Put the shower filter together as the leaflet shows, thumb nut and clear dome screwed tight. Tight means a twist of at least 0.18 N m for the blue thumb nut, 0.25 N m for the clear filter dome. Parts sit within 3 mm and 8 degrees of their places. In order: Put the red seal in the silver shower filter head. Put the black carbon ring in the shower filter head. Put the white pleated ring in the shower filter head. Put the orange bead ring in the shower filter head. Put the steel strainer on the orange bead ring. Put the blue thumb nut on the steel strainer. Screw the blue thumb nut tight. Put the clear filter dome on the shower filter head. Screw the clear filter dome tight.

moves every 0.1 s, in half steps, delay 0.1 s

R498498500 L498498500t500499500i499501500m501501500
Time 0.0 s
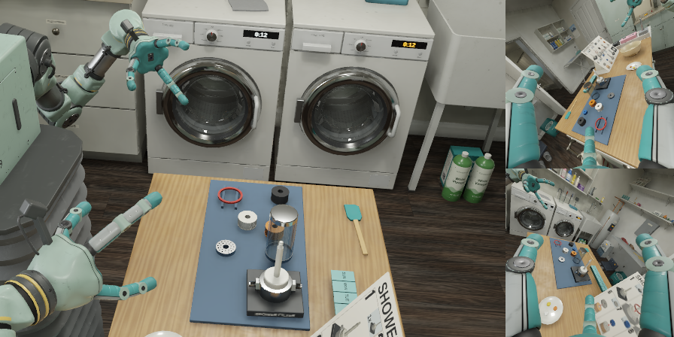C536 R469637397552512584585500448142t500418647i571541647m429541647e397685335 L465652539551508414414503449142t500582647i571459647m429459647e389699577

L500498496500502502500t500491500i492505500m508505500
L503500488498504506500t500488500i490506500m510506500
L512502473497506516500t500489500i490506500m510506500
L521504455496510528500t500492500i490505500m509505500
L528508434495514540500t500494500i490505500m510505500
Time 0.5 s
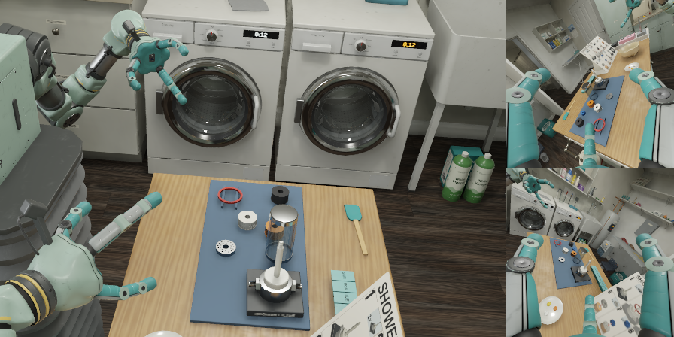C536 R469637397552512584585500448142t500418647i571541647m429541647e397685335 L466653537549510413413498451123t500570647i560466647m440466647e392698579

L533510416495518552500t500495500i490505500m510505500
L536512405500518560500t500495500i491506500m510505500
L536512400504516566500t500493500i490506500m510506500
L530514400510512569500t500492500i490506500m510506500e604440531
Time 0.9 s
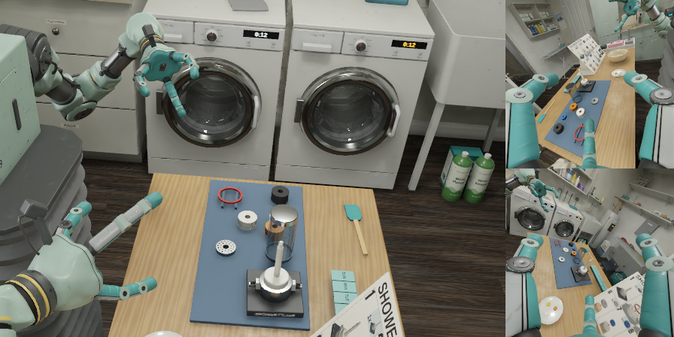C536 R469637397552512584585500448142t500418647i571541647m429541647e397685335 L472655523535520409413471460101t500563647i549472647m451471647e404692584

L526516404514506569500t500491500i490506500m510506500
L520518413520498569500t500492500i496502500m504503500
L517520421526492566500t500492500i496503500m504503500
L514520433530484562500t500492500i497502500m503502500
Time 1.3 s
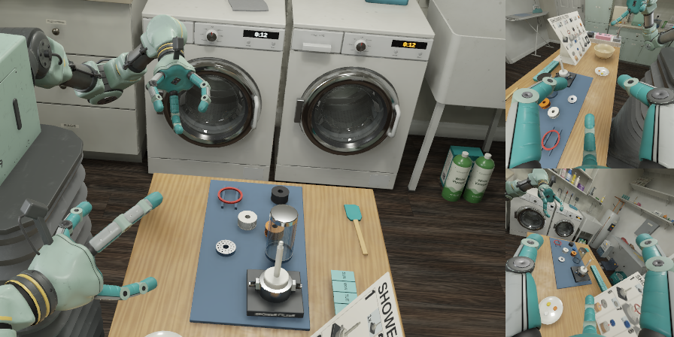C536 R469637397552512584585500448142t500418647i571541647m429541647e397685335 L476659507520539410430442459080t500552647i539477647m461477647e422681588

L512522443532478558500t500499500i499501500m501501500e602440489
L511524455536472556500t500494499i489506498m511506498e597448480
L510526465535466552500t500496500i499500500m501501500
L510526475537460546500t500495500
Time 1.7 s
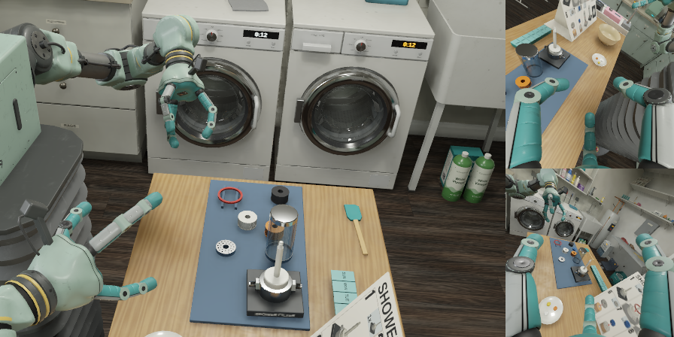C536 R469637397552512584585500448142t500418647i571541647m429541647e397685335 L479664498513560421458431441067t500546647i534481646m466481646e438671586

L513526485537454542500t500497500
L514526497536450536500i502499500
L514524507534446532500m499499500
L515524515534442528500
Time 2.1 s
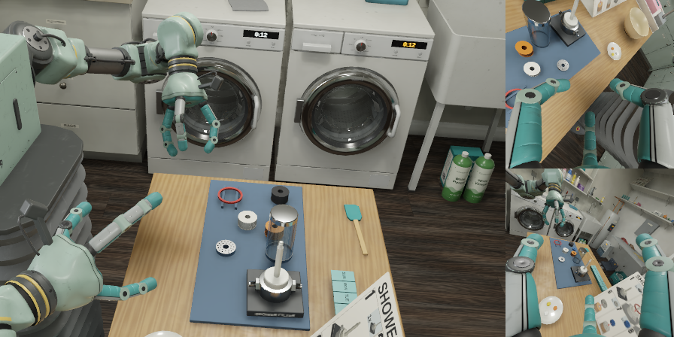C536 R469637397552512584585500448142t500418647i571541647m429541647e397685335 L481669496514578439492440421068t500542647i536479647m464480647e449664582

L518522523531440522500
L518520531529436518500
L519516539527434514500
L519512545527432510500e524468492
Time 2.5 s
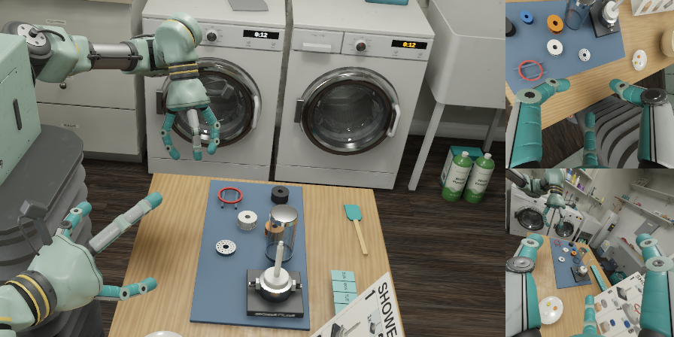C536 R469637397552512584585500448142t500418647i571541647m429541647e397685335 L485674501520590460529456415068t500542647i536479647m464479647e454658580

L519510551524432506500e518464497
L520508555522432503500e509456509
L518506559518432499500e501444514
L516502557516436495500e497440518
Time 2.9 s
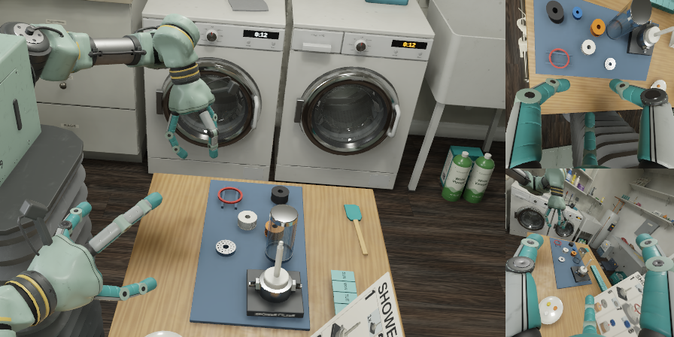C536 R469637397552512584585500448142t500418647i571541647m429541647e397685335 L488676510528594482562469428068t500542647i536479647m463479647e456651581

L511502551512444493500e495450516
L509500542510458495500e497460512
L506498530506472496500e497474508
L503498518504482498500e498480506
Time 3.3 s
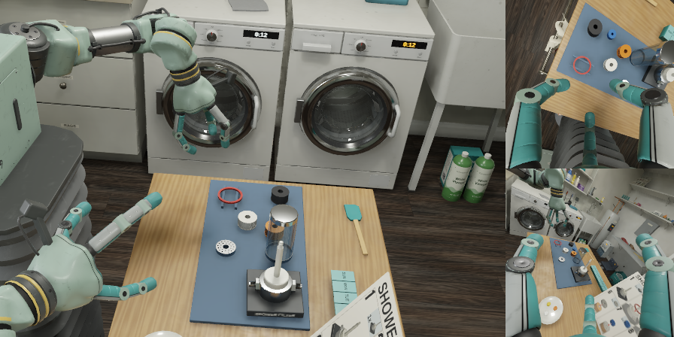C536 R469637397552512584585500448142t500418647i571541647m429541647e397686335 L491677518533594499580471448068t500542647i536479647m463479647e455643584

Le500486502
L498498504
hold
hold
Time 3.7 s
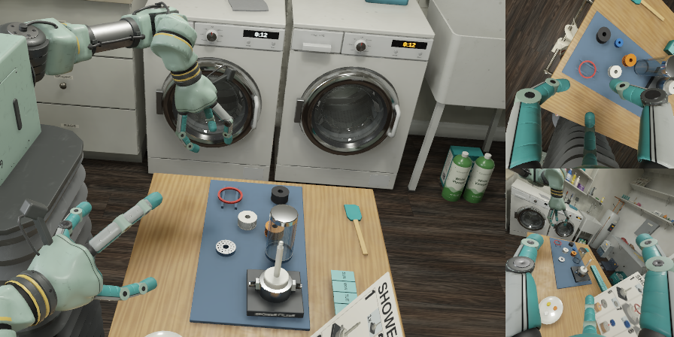C536 R469637397552512584585500448142t500418647i571541647m429541647e397685335 L491677520534594502583471452068t500542647i536479647m463479647e455641584

hold
hold
hold
L496496502
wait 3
L500510500500500498500
L506526502502502496500
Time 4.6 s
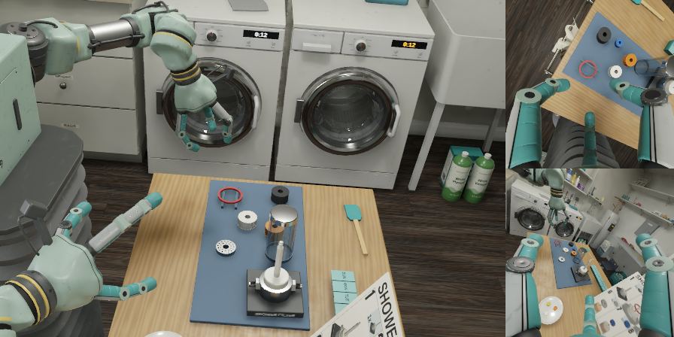C536 R469637397552512584585500448142t500418647i571541647m429541647e397685335 L491677520534594502583471452068t500542647i536479647m463479647e455641584

L514560503501504492500
L520588505503506488500
L524606504503508484500
L524610504505508484500e478542507
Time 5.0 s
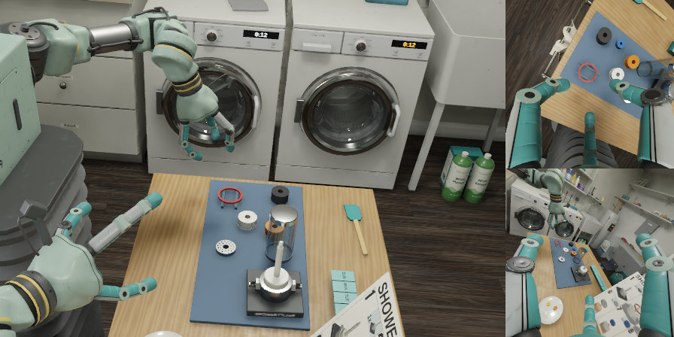C536 R469637397552512584585500448142t500418647i571541647m429541647e397685335 L494687520538592502580468450068t500542647i536479647m463479647e452649585

L518590503503506486500e487510509
L512562503503504490500e498484506
L506534502e502482504
L502516502e502486504
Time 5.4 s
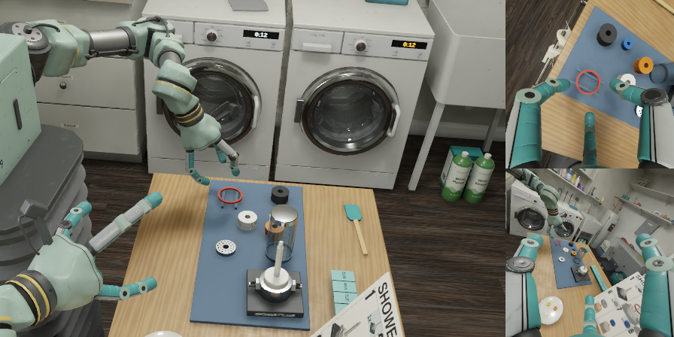C536 R469637397552512584585500448142t500418647i571541647m429541647e397685335 L498701521545589503576463446068t500542647i536479647m463479647e450649586

L500508500500502498500e504490498
Le502490502
hold
hold
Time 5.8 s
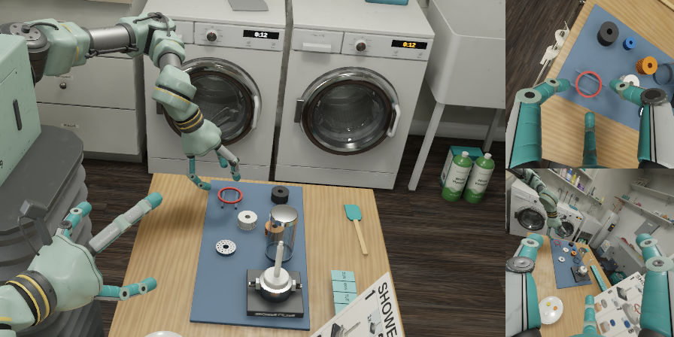C536 R469637397552512584585500448142t500418647i571541647m429541647e397685335 L498703521546589503575463446068t500542647i536479647m463479647e451647587

L498498500
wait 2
L500502500498498506500
L504508500499498512500
L510518501497496522500
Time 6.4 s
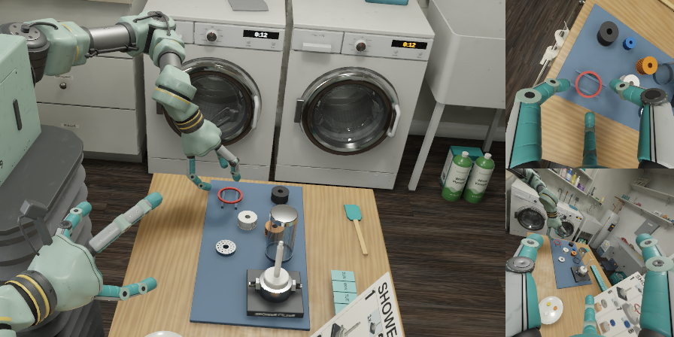C536 R469637397552512584585500448142t500418647i571541647m429541647e397685335 L498704521545590502576464446068t500542647i536479647m463479647e451647586

L516524501498496532500
L518530501496494538500
L520532501497494542500
L520534501495494542500
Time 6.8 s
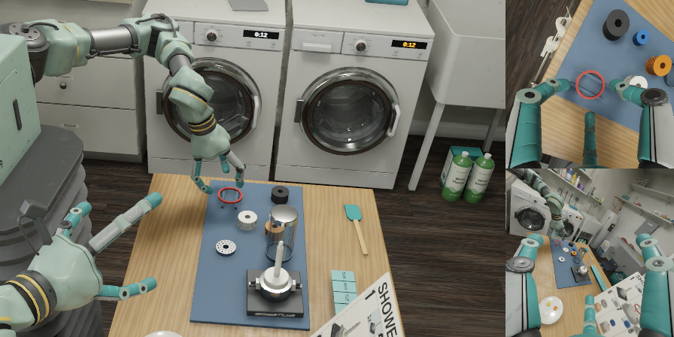C536 R469637397552512584585500448142t500418647i571541647m429541647e397685335 L500709521528596502583477449068t500542647i536479647m463479647e455648583

L520532501497494540500
L516530501496496534500
L510526499498496526500
L506522500499498516500
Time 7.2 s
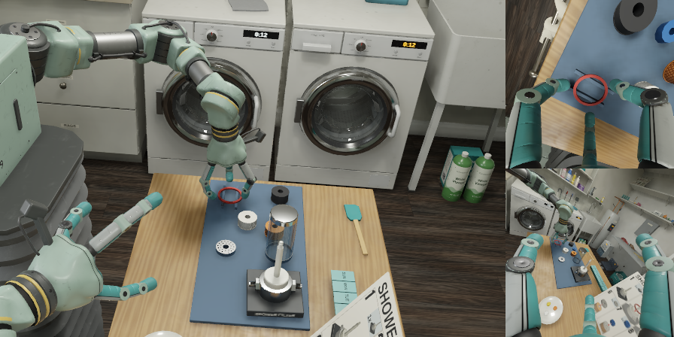C536 R469637397552512584585500448142t500418647i571541647m429541647e397685335 L503714521505600500587495452068t500542647i536479647m463479647e460650578

L502516500
hold
hold
hold
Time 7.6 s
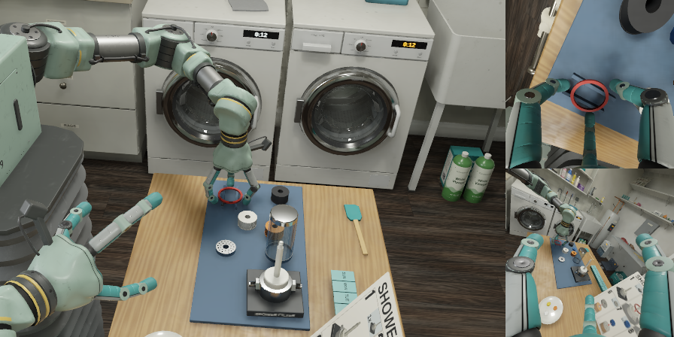C536 R469637397552512584585500448142t500418647i571541647m429541647e397685335 L504717521500600500588500452068t500542647i536479647m463479647e461651576

Lt500496500i496502500m504502500
Lt500488500i490506500m511506500
Lt500488500i490506500
Lt500498500i498501500m502501500
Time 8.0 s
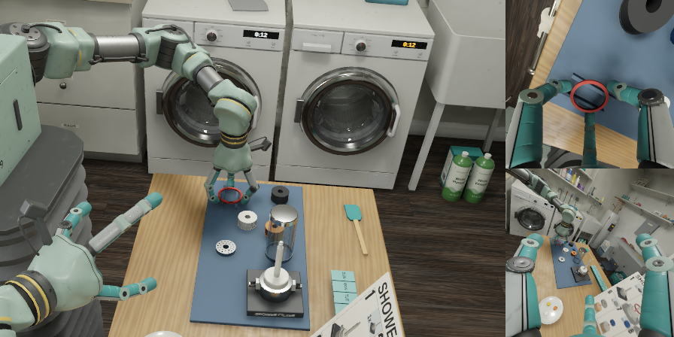C536 R469637397552512584585500448142t500418647i571541647m429541647e397685335 L504717521500600500588500452055t500535647i531482647m469482647e461651576

Lt500498499i495503498m505503498
Lt500494497i490506496m509506496
hold
Lt500493498
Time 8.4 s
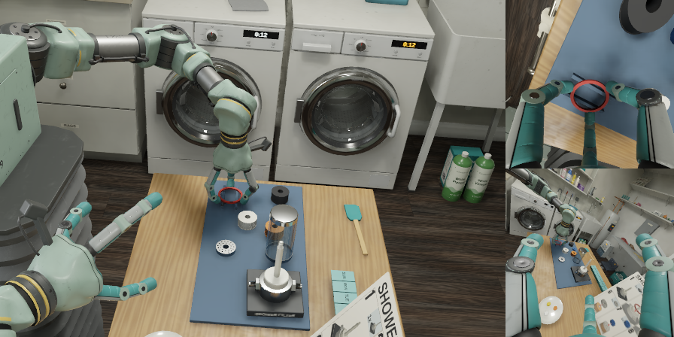C536 R469637397552512584585500448142t500418647i571541647m429541647e397685335 L504717521500600500588500452054t500535646i530483646m470483646e461651576

hold
Li492505498m508504498
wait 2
L498492502
L498482500
L498460498497500492500
L497436492495500484500
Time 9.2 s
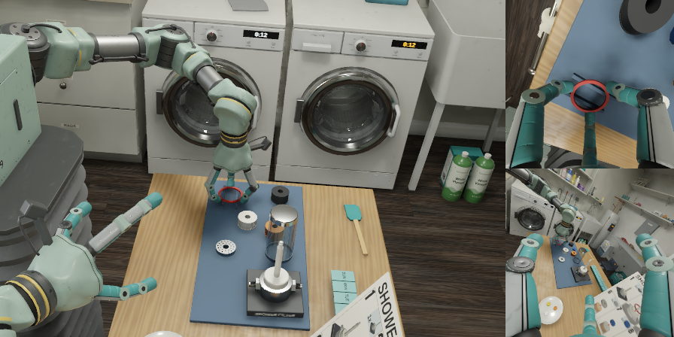C536 R469637397552512584585500448142t500418647i571541647m429541647e397685335 L504716521500600500588500452054t500535646i531483646m470483646e460650577

L502414476492500472500
L509404451490500465500
L521408418487500457500
L529418390487500453500
